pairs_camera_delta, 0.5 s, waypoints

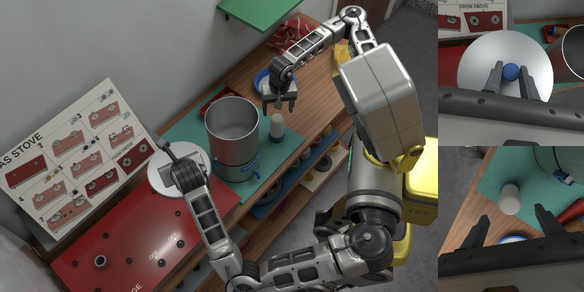R 205 -124 1370, 8 54 84, -99 13 1, 79. L -114 49 1076, -22 -9 97, 90 -41 17, 29. Base. Camera 1276, -9 -54 -84

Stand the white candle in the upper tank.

R: position x=+2 y=+8 z=+10 rotation rx=+0.3 ry=+0.0 rz=-0.7 grip=-4 | L: position x=+0 y=+0 z=+0 grip=-10 | base forward=+0 left=+0 turn_left=+0.0
